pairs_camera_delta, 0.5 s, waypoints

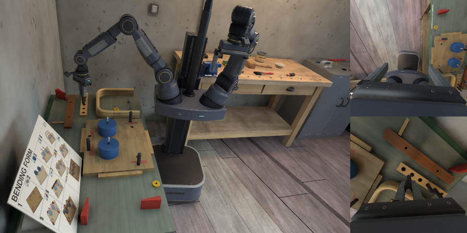R -546 -136 1385, -17 83 54, -81 -43 41, 17. L 222 -201 1010, -16 83 54, -98 -8 -17, 110. Base. Camera 1601, 16 -83 -54

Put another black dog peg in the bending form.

R: position x=+73 y=+85 z=-143 rotation rx=+0.1 ry=+0.1 rz=-0.2 grip=-17 | L: position x=-1 y=+0 z=+0 | base forward=+0 left=+0 turn_left=+0.0
